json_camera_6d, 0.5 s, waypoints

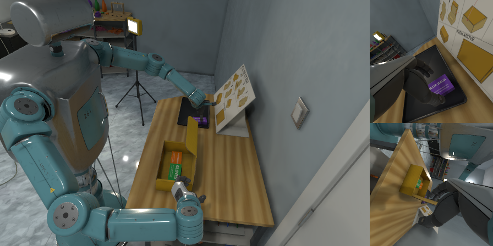R 32 228 755, 53 11 84, -71 -48 51, 60, tips 15 9 124, 21 84 125, 4 84 125. L 93 -43 1309, 12 77 63, 6 62 -78, 66, tips 15 -5 125, 21 -87 125, 4 -86 126. Base. Camera 818, 9 -78 -62
{"right": {"position": [0.032, 0.228, 0.755], "rotation": [-0.458, 0.872, 0.170, -0.715, -0.476, 0.513], "gripper": 0.060, "thumb": [0.015, 0.009, 0.124], "index": [0.021, 0.084, 0.125], "middle": [0.004, 0.084, 0.125]}, "left": {"position": [0.093, -0.043, 1.309], "rotation": [0.991, -0.126, -0.031, 0.055, 0.624, -0.780], "gripper": 0.066, "thumb": [0.015, -0.005, 0.125], "index": [0.021, -0.087, 0.125], "middle": [0.004, -0.086, 0.126]}, "base": [0.000, 0.000, 0.000]}

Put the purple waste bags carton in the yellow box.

{"right": {"position": [0.032, 0.228, 0.755], "rotation": [-0.458, 0.872, 0.170, -0.715, -0.476, 0.513], "gripper": 0.060, "thumb": [0.015, 0.009, 0.124], "index": [0.021, 0.085, 0.125], "middle": [0.004, 0.084, 0.125]}, "left": {"position": [0.091, -0.021, 1.327], "rotation": [0.991, -0.127, -0.032, 0.054, 0.624, -0.779], "gripper": 0.050, "thumb": [0.015, -0.013, 0.125], "index": [0.021, -0.077, 0.125], "middle": [0.004, -0.076, 0.126]}, "base": [0.000, 0.000, 0.000]}
